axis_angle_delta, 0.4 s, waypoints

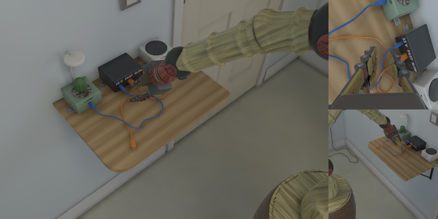R 659 248 82, 54 21 -81, 84 -22 50, 27. Camera -46 592 932, 54 -35 -77, -52 -85 2

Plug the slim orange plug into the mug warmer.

position: -4.0 2.4 -0.3; rotation: -0.50 -0.15 0.85 37.3
